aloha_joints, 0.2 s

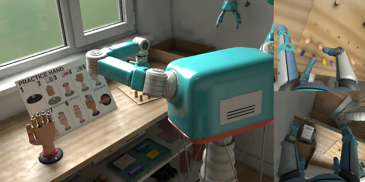R joints 130 78 -93 92 -57 105 131, 438 -324 328, 0 0 -100, 0 100 0, 126, tips 0 -73 123, 72 0 123, 0 72 123, -72 0 123. L joints 88 56 -71 107 -85 90 61, 456 184 83, 0 1 -100, 99 -15 0, 28, tips 0 21 123, 94 0 111, 0 -21 123, -91 0 113. Torso joints 298. Base. Camera -936 692 797, 84 -28 -46, -35 -93 -7
[1.544, 0.978, -1.245, 1.866, -1.485, 1.564, 1.058, 0.22, 0.000, 0.021, 0.123, 0.094, 0.000, 0.111, 0.000, -0.021, 0.123, -0.091, 0.000, 0.113, 2.263, 1.363, -1.627, 1.602, -0.999, 1.831, 2.293, 1.00, 0.000, -0.073, 0.123, 0.072, 0.000, 0.123, 0.000, 0.072, 0.123, -0.072, 0.000, 0.123, 0.298, 0.000, 0.000, 0.000]

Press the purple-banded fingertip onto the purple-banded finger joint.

[1.525, 0.965, -1.254, 1.863, -1.511, 1.545, 1.061, 0.22, 0.000, 0.020, 0.123, 0.096, 0.000, 0.108, 0.000, -0.021, 0.123, -0.094, 0.000, 0.110, 2.264, 1.363, -1.627, 1.601, -0.998, 1.833, 2.293, 1.00, 0.000, -0.073, 0.123, 0.072, 0.000, 0.123, 0.000, 0.072, 0.123, -0.072, 0.000, 0.123, 0.298, 0.000, 0.000, 0.000]
